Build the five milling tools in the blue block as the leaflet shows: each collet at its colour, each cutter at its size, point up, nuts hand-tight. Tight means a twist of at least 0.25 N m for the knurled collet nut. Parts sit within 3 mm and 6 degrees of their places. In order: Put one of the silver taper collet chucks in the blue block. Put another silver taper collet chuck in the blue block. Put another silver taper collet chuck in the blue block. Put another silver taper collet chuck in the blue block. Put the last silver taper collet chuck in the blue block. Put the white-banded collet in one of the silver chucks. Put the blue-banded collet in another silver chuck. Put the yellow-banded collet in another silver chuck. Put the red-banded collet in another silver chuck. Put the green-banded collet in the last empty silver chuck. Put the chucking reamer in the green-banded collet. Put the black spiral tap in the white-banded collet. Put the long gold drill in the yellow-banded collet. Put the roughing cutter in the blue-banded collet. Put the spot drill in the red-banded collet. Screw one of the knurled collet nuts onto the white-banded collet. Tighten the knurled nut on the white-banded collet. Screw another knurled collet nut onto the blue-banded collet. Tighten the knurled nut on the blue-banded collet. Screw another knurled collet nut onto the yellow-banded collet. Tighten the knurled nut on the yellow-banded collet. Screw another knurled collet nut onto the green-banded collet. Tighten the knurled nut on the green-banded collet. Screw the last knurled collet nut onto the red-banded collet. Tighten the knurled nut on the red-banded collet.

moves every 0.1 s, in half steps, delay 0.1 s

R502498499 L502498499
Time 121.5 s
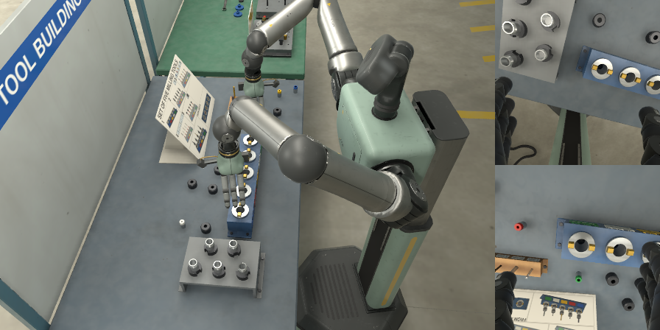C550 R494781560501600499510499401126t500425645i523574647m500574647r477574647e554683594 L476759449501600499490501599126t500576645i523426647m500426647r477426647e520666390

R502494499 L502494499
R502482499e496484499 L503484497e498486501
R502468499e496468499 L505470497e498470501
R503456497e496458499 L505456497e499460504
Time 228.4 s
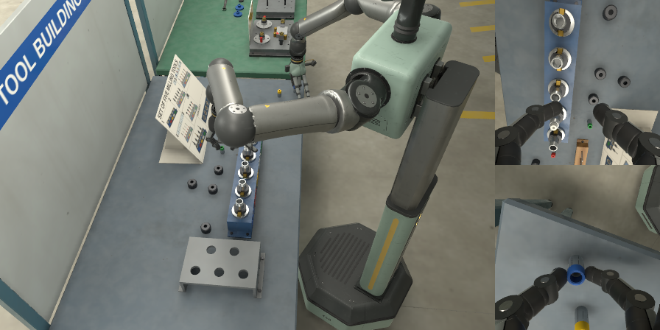C550 R542832656500600499534499406015t500481645i523598633m500514647r477598633e597712633 L468763493500600500400500509032t500526645i523397629m500476646r477398629e485673423

R498454481502496500500t500508497i500494504r500494504
R492448449500492500500i500495504r500495504
R487450419500490500500t500507498i500496503r500496503
R484456404500486500500i500495503r500495503
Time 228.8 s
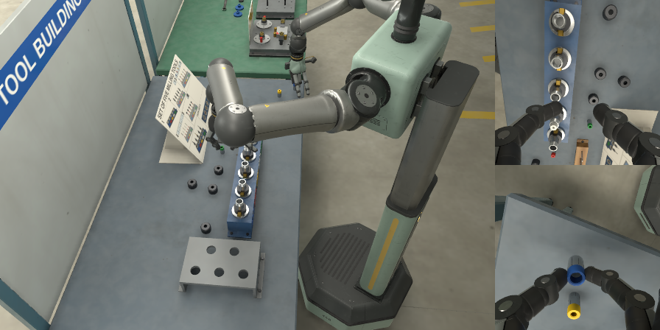C550 R542824651500600500536500407014t500482644i523592638m500514647r477592638e600707635 L468763493500600500400500509032t500526645i523397629m500476646r477398629e485673423

R485462400498484500500i500497502r500497502
R483466399498482500500
R485466400500482500500i500498501r500498501e473478491
R485464400500482500500
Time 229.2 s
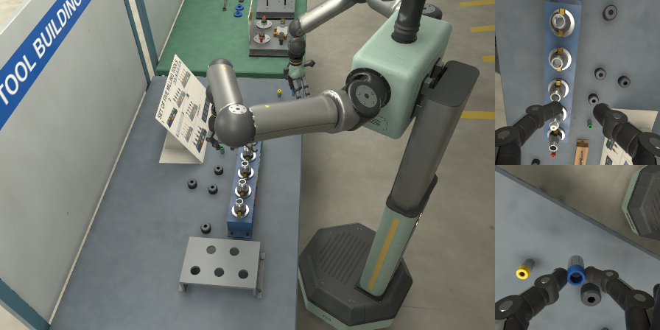C550 R538816630500600500547500412014t500482645i523588640m500514647r477588640e600702636 L468763493500600500400500509032t500526645i523397629m500476646r477398629e485673423

R485464402500482500500
R485466400498480500500i500498501r500498501
R485466400498480500500i500497501r500497501
R485466400500480498500
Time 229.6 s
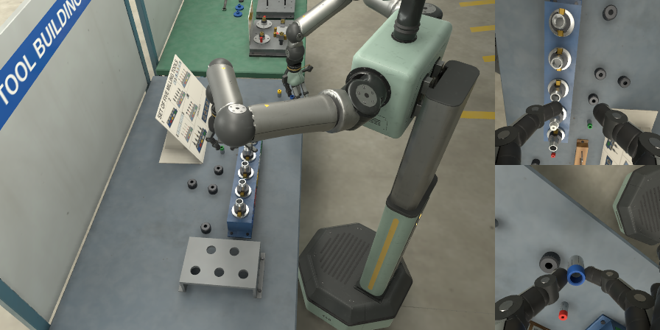C550 R535809608500600500559500419014t500482645i523585642m500514647r477585642e594698633 L468763493500600500400500509032t500526645i523397629m500476646r477398629e485673424

R485464402500480500500i500497501r500497501
R485464402500482500500i500496502r500496502e444482466
R485464400498482500500
R487466400498482500500
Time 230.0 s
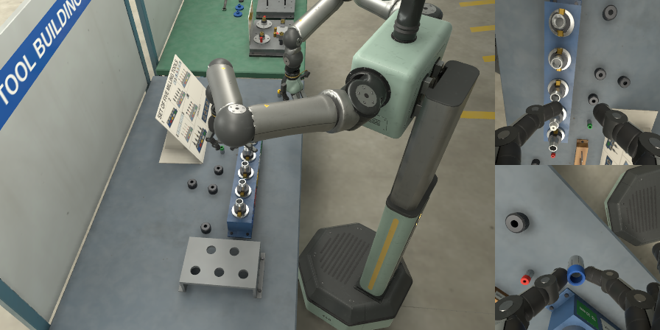C550 R531801587500600501570501429014t500482645i523581643m500514647r477581643e583695627 L468763493500600500400500509032t500526645i523397629m500476646r477398629e485673424

R488466398500484500500
R487466402500486500500
R488466406498488500500
R491474426e458488453
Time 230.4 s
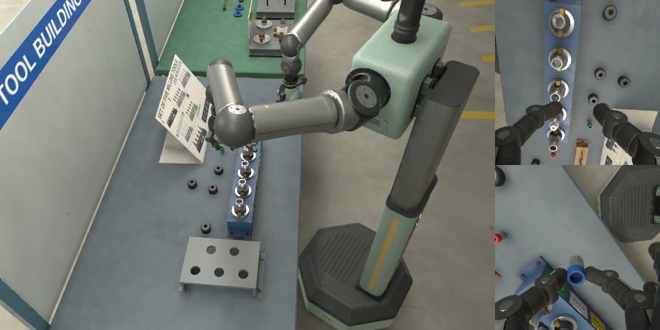C550 R528794565500600501579500438014t500482645i523579645m500514647r477579645e570692617 L468763493500600500400500509032t500526645i523397629m500476646r477398629e485673423

R494480447500496500500e468478463
R498488473500498500500e481480477
R504496493
hold
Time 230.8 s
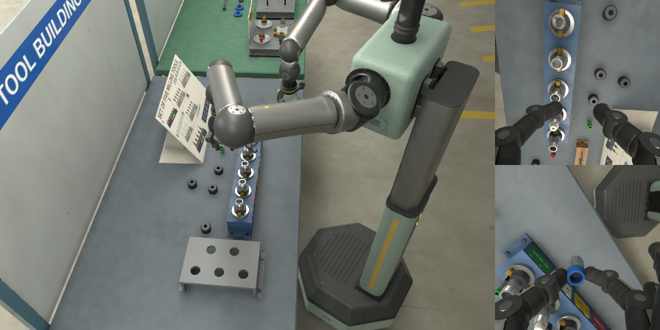C550 R526790553500600501581500441014t500482645i523579645m500514647r477579645e563689609 L468763492500600500400500509032t500526645i523397629m500476646r477398629e485673424

hold
hold
hold
B501502503
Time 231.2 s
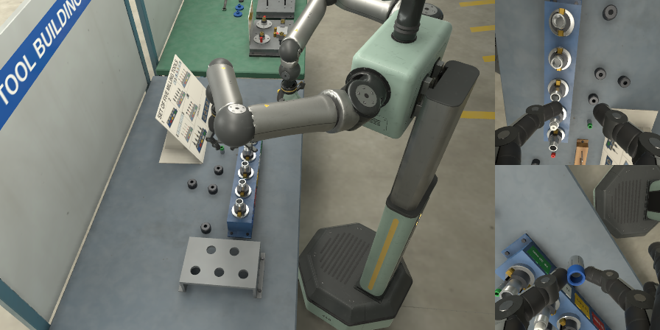C550 R526790554500600500581500441014t500482645i523579645m500514647r477579645e563688609 L468763493500600500400500509032t500526645i523397629m500476646r477398629e485673424

B502507513
B504515527
B506522541
L496502491500500500500 B508529553
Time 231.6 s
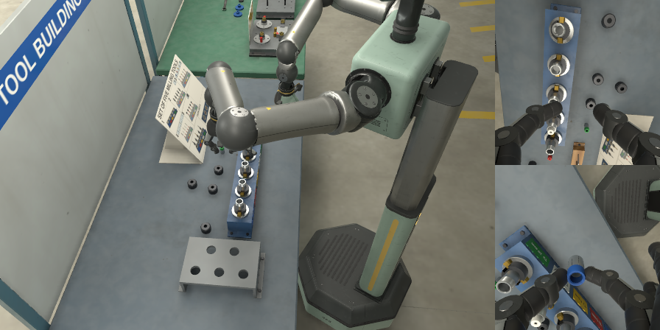C550 R522790549500600500583500444014t500482645i523579645m500514647r477579645e556689605 L467763486500600500400500505032t500526645i523397629m500476646r477398629e486673417

B510535564
B510539569
B510541574
B510540573
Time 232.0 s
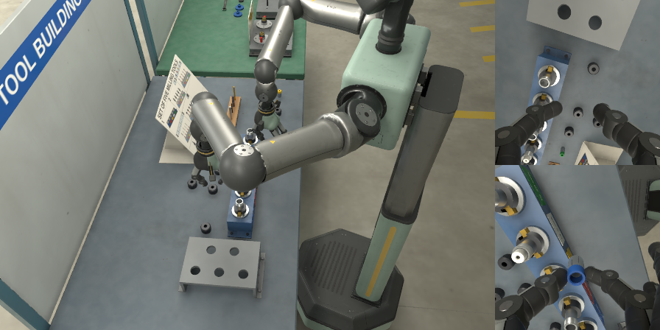C550 R502790521500600500592500460014t500482645i523579645m500514647r477579645e526689584 L459763449500600500401500486032t500526645i523397629m500476646r477398629e491673386

B510538571
B509535565
B508530556
B507525545
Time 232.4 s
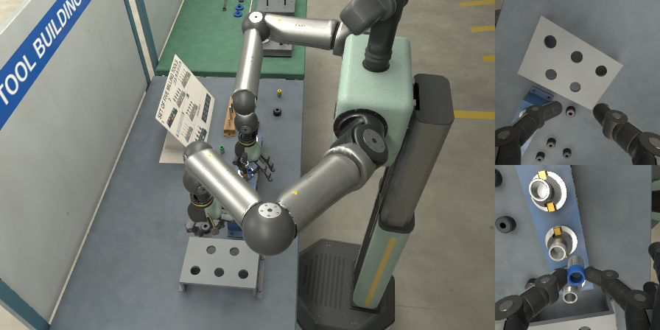C550 R487790486500600501598500480014t500482645i523579645m500514647r477579645e497688552 L460763406500600500406500466032t500526645i523397629m500476646r477398629e504673351

B505518533
B503510519
hold
hold
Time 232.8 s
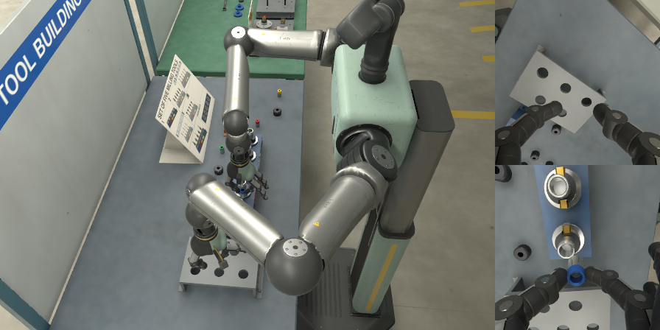C550 R482790467500600501600500491014t500482645i523579645m500514647r477579645e485688535 L464763385500600500410500456032t500526645i523397629m500476646r477398629e513673336

hold
hold
hold
hold
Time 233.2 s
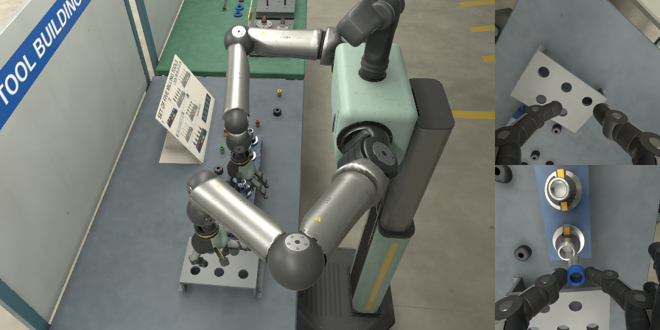C550 R482790469500600500600500491014t500482645i523579645m500514647r477579645e485688535 L464763387500600500410500456032t500526645i523397629m500476646r477398629e513673336

hold
hold
hold
hold
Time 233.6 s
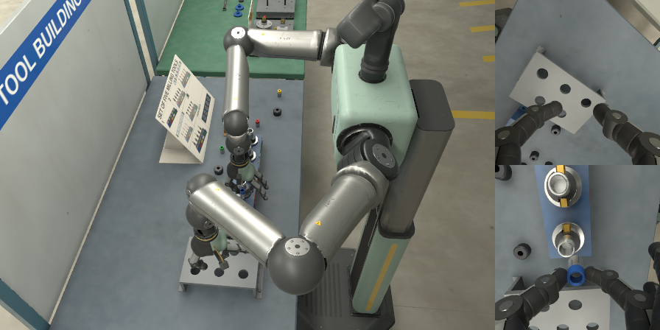C550 R482790468500600501600500491014t500482645i523579645m500514647r477579645e485688535 L464763386500600500410500456032t500526645i523397629m500476646r477398629e513673336

R502508500
R500520498
R500524498
R501518502500502500500
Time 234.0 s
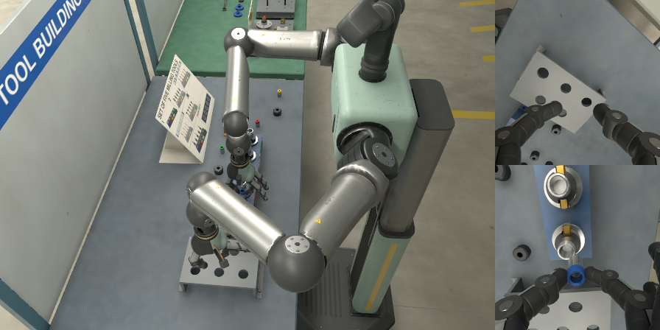C550 R482792468500600500600500491014t500482645i523579645m500514647r477579645e485690534 L464763386500600500410500456032t500526645i523397629m500476646r477398629e513673336

R503510505
hold
hold
hold
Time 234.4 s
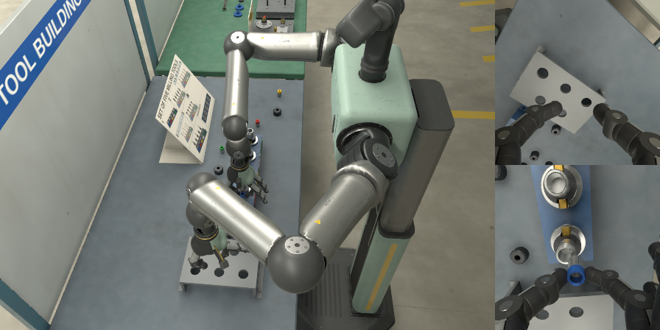C550 R482795468500600500599500490014t500482645i523579645m500514647r477579645e485692534 L464763386500600500410500456032t500526645i523397629m500476646r477398629e513673336

R495500503
R486502507498500500500
R486502509
R487502509
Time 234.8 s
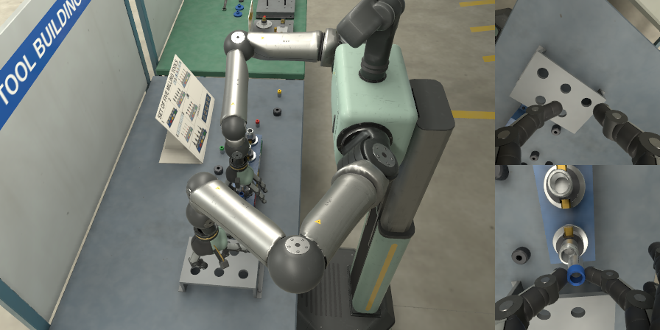C550 R480796468500600500599500490014t500482645i523579645m500514647r477579645e485692535 L464763386500600500410500456032t500526645i523397629m500476646r477398629e513673336

hold
R500500502
hold
hold
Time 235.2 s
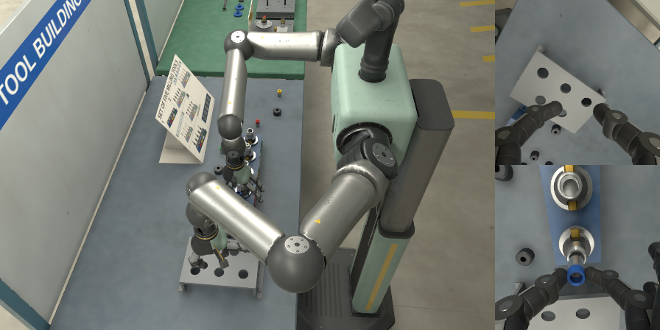C550 R478796469501600500599499490014t500482645i523579645m500514647r477579645e485692535 L464763386500600500410500456032t500526645i523397629m500476646r477398629e513673336

hold
R503502503
R503506503
R501508502
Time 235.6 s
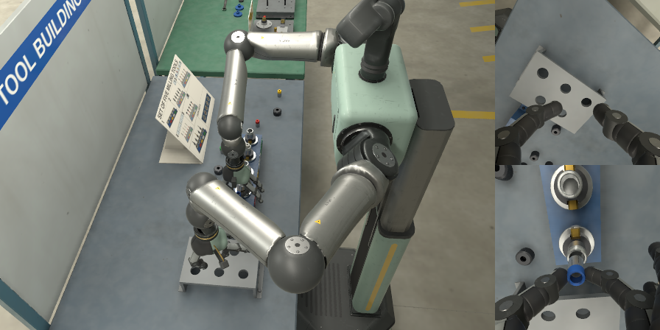C550 R478797469501600500599499490014t500482645i523579645m500514647r477579645e485693535 L464763386500600500410500456032t500526645i523397629m500476646r477398629e513673336

R502506500
R504506501
R503506503500500500500
R501506502
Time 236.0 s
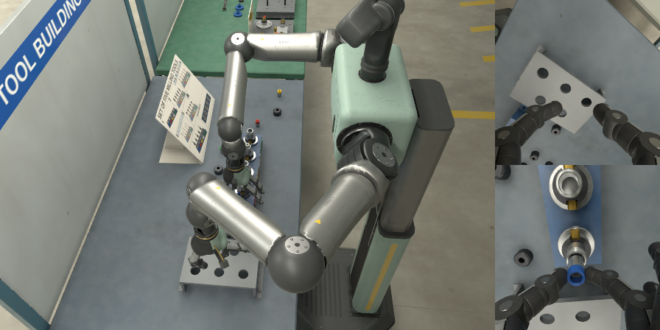C550 R478798469501600500599499490014t500482645i523579645m500514647r477579645e485694535 L464763386500600500410500456032t500526645i523397629m500476646r477398629e513673336

R501504502
R501506502
R501508502
R503510503
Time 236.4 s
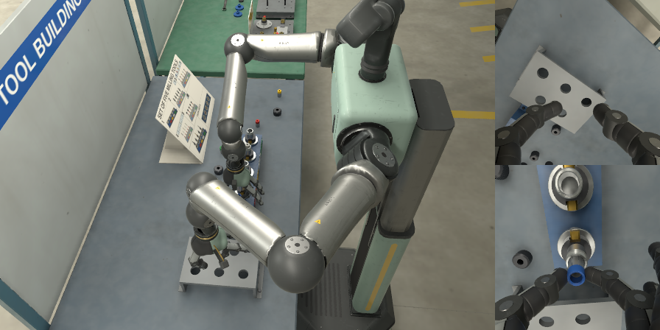C550 R478800469501600500599499490014t500482645i523579645m500514647r477579645e485695535 L464763386500600500410500456032t500526645i523397629m500476646r477398629e513673336

R504510501
R502510500
R501510502
R501508502
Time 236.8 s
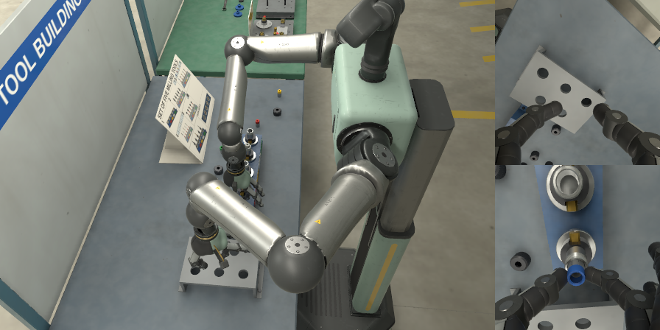C550 R478803469501600500599499490014t500482645i523579645m500514647r477579645e485697534 L464763386500600500410500456032t500526645i523397629m500476646r477398629e513673336

R501504502
hold
hold
Rt500506498i500499500m500492497r500499500
R501500502t500502499m500497499
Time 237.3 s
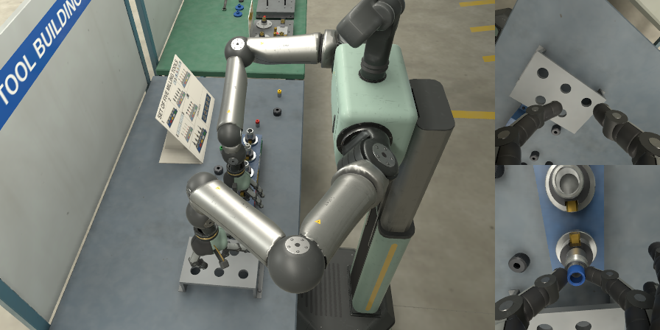C550 R478804469501600500599499490015t500482645i523578645m500514647r477578645e485698534 L464763386500600500410500456032t500526645i523397629m500476646r477398629e513673336

Rt500499500i500501500m500501500r500501500
Ri500501500r500501500
Rt500499500
Rt500499500m500501500
Rt500496500m500503500
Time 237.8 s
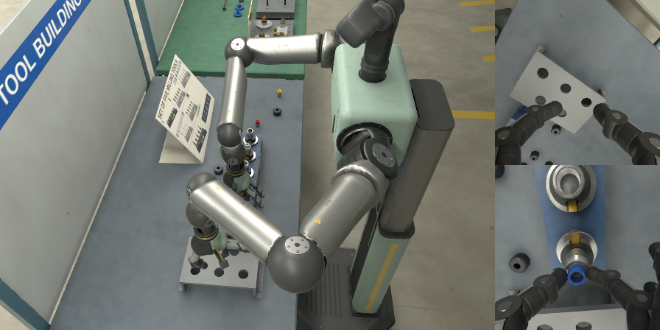C550 R478804469501600500599499490018t500480645i523579645m500516647r477579645e485698534 L464763386500600500410500456032t500526645i523397629m500476646r477398629e513673336

Rt500493500i500507496m500509499r500507496
Ri500513492m500507499r500513492
Rt500496500i500514492m500505500r500514492
Rt500499500i500515490r500515490
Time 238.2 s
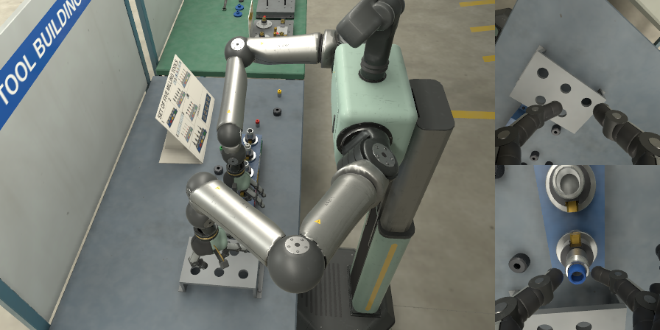C550 R478804469501600500599499490030t500475645i523587640m500523646r477587640e485698534 L464763386500600500410500456032t500526645i523397629m500476646r477398629e513673336

Ri500512491r500512491
R503494503
R503472503i500505496r500505496
R500448508
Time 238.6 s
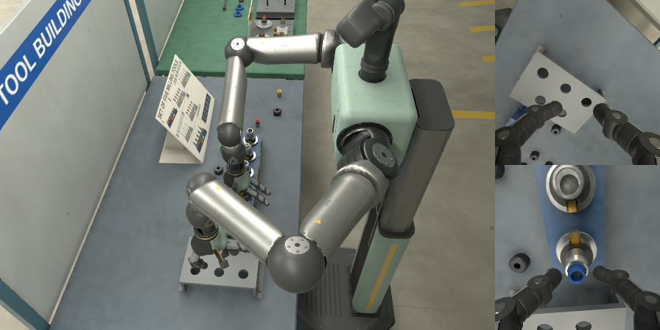C550 R478803469501600500599499490032t500474645i523601631m500524647r477601631e485697534 L464763386500600500410500456032t500526645i523397629m500476646r477398629e513673336

R493438535500502500500
R489440569500504500500e514452563
R483462595
R480486606500504500500
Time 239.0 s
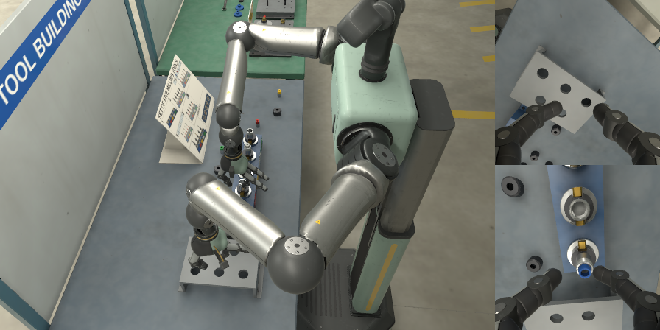C550 R476791479500600499599499488032t500474645i523602629m500524647r477602629e487689543 L464763386500600500410500456032t500526645i523397629m500476646r477398629e513672336

R480502610
R478508608500504500500
R480512608500506500500
R482512609502506500500
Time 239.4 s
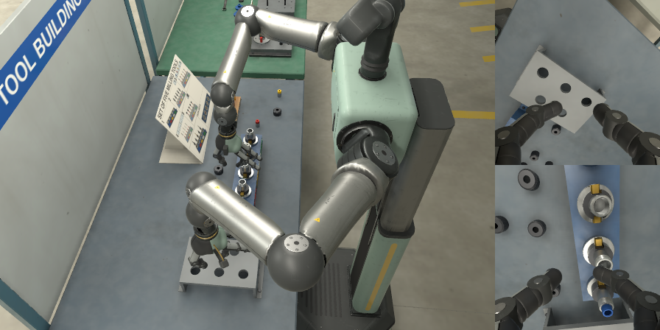C550 R471792502501600499599499485032t500474645i523602629m500524647r477602629e494687562 L464763386500600500410500456032t500526645i523397629m500476646r477398629e513672336

R481512611502506500500e539496559
R484512609500506500500
R489512613500506500500
R496514612502506500500
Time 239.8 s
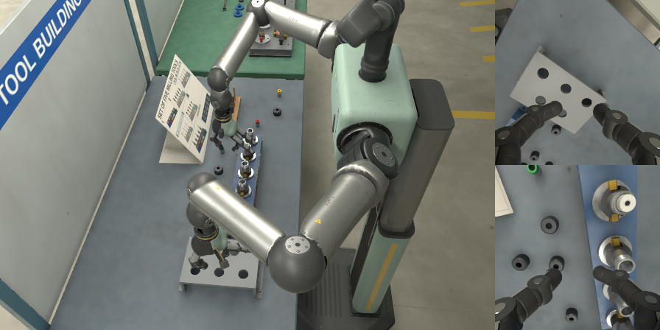C550 R466794526501600499598499481032t500474645i523602629m500524647r477602629e503687577 L464763386500600500410500456032t500526645i523397629m500476646r477398629e514673336

R504514610501506502500
R513514610500506502500e554502550
R519512608500506500500
R523512608502506500500
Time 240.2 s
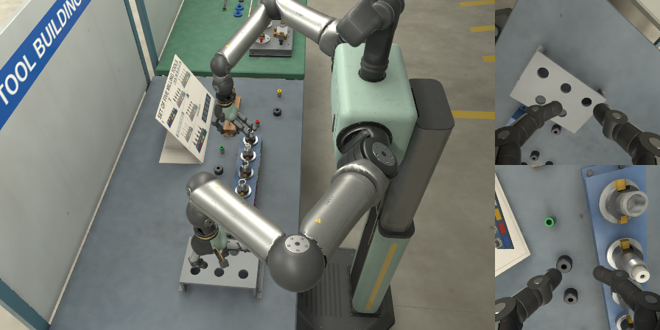C550 R467798549501600499597499476032t500474645i523602629m500524647r477602629e515688589 L464763386500600500410500456032t500526645i523397629m500476646r477398629e514673336

R532514605502506500500
R541514604502506500500e568522543
R547512602502506500500
R552512599500506500500
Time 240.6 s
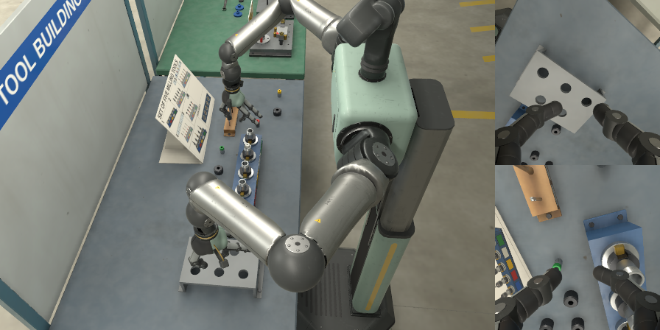C550 R474801572501600500596499472032t500474645i523602629m500524647r477602629e529690599 L464763386500600500410500456032t500526645i523397629m500476646r477398629e514673336

R555512596500506500500e575520530 Le495502503
R559512595502506500500e574518526
R562512593502506500500
R560512593502506500500
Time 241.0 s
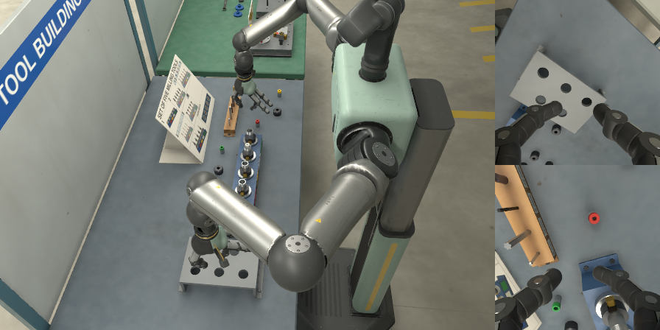C550 R487804595501600500595499468032t500474645i523602629m500524647r477602629e550694608 L464763386500600500410500456032t500526645i523397629m500476646r477398629e514673336

R560512593500506500500
R560512593500506500500
R560512593502506500500
R560510591502506500500
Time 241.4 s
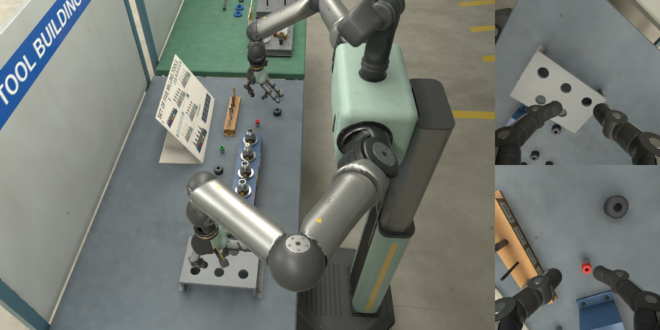C550 R498807613501600499593499464032t500474645i523602629m500524647r477602629e560696610 L464763386500600500410500456032t500526645i523397629m500476646r477398629e513673336

R560510591
R559512588502504500500
R560518591502504500500
R559526588500504500500
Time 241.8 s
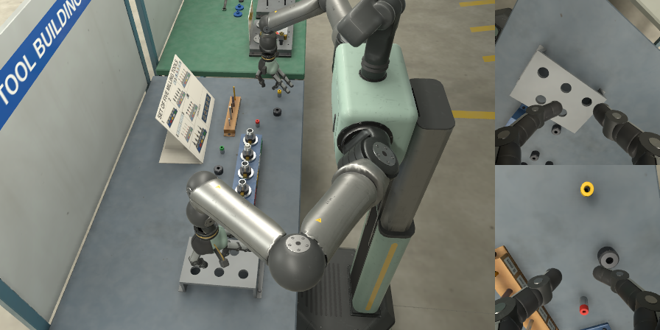C550 R511810633500600500592500461032t500474645i523602629m500524647r477602629e568697610 L464763386500600500410500456032t500526645i523397629m500476646r477398629e513673336

R553540581500504500500
R545552569502504500500
R529554542
R514544518
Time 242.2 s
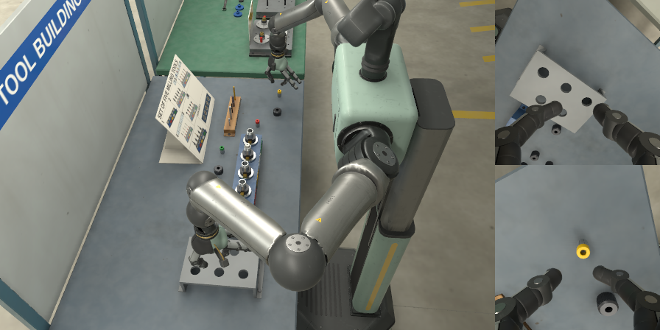C550 R521822651500600499591499458032t500474645i523602629m500524647r477602629e563701610 L464763387500600500410500456032t500526645i523397629m500476646r477398629e513673336

R507524506
hold
R501498496
hold
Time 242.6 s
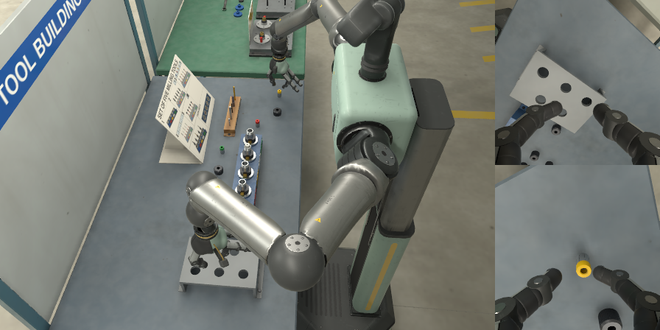C550 R522825652500600500591500458032t500474645i523602629m500524647r477602629e561702610 L464763386500600500410500456032t500526645i523397629m500476646r477398629e513673336

hold
hold
R499498496
hold
R501496496
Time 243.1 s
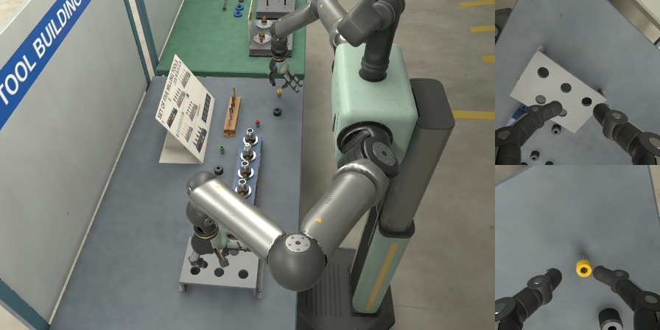C550 R521825651500600500591500458032t500474645i523602629m500524647r477602629e561702609 L464763387500600500410500456032t500526645i523397629m500476646r477398629e513673336

hold
hold
hold
R505512489
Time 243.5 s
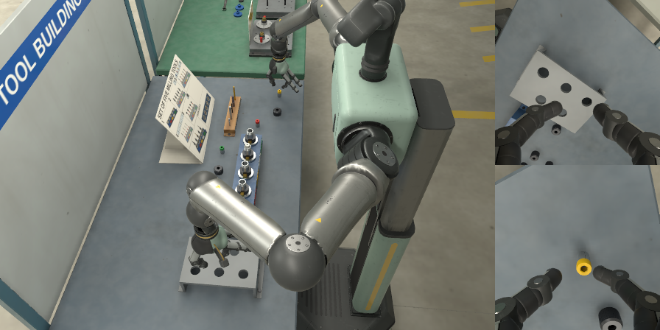C550 R521825651500600500591500458032t500474645i523602629m500524647r477602629e561702610 L464763386500600500410500456032t500526645i523397629m500476646r477398629e513673336

R507524481
R508528483
R504524493
R502516499
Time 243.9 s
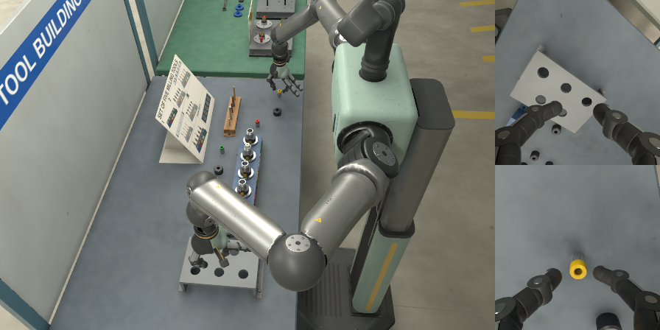C550 R522830648500600500591500458032t500474645i523602629m500524647r477602629e560703609 L464763386500600500410500456032t500526645i523397629m500476646r477398629e513673336

hold
hold
hold
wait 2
R503496497
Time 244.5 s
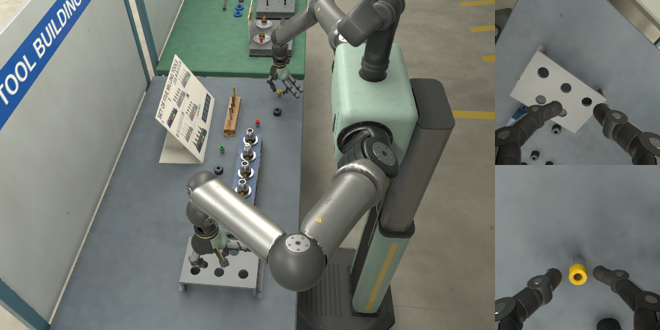C550 R522832649500600500591500458032t500474645i523602629m500524647r477602629e559705609 L464763386500600500410500456032t500526645i523397629m500476646r477398629e513673336

hold
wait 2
Rt500503500m500496500
Rt500505500m500494500
hold
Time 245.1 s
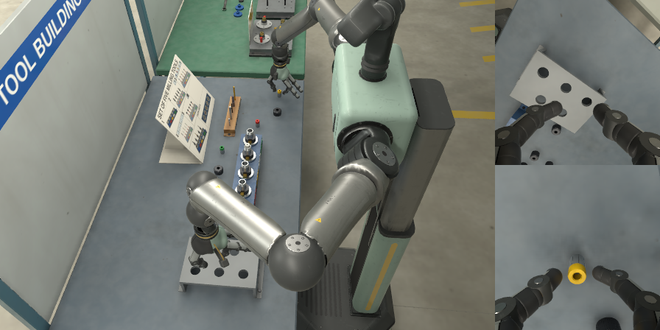C550 R522832648500600500591500458029t500475645i523602629m500522647r477602629e559705609 L464763386500600500410500456032t500526645i523397629m500476646r477398629e513673336

Rt500505500m500494500
Rt500505500m500494500
Rt500505500m500494500
Rt500505500m500494500
